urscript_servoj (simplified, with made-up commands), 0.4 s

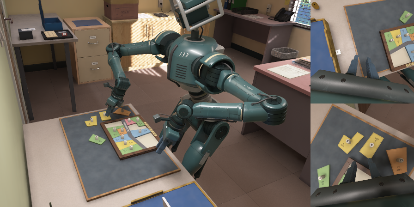R joints 78 37 -103 116 -126 92 131, 418 -175 77, 28 -29 -92, -73 -68 -1, 33. L joints 97 93 -110 136 -108 57 20, 360 306 156, 38 -20 -90, -46 -89 0, 24. Torso joints 371. Base. Camera 787 1065 838, -41 -78 -48, -89 45 4
right: servoj([1.3645, 0.6448, -1.7903, 2.0282, -2.1967, 1.6086, 2.2927])
right: rq_move(177)
left: servoj([1.7004, 1.6166, -1.9233, 2.3745, -1.8802, 1.0004, 0.3457])
left: rq_move(200)
set_torso([0.371])
set_base([0.000, 0.000, 0.0000])

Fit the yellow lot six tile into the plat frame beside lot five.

right: servoj([1.3981, 0.8662, -1.8546, 2.1002, -2.2580, 1.4570, 2.0707])
left: servoj([1.7022, 1.6164, -1.9214, 2.3750, -1.8778, 1.0041, 0.3458])
set_torso([0.370])
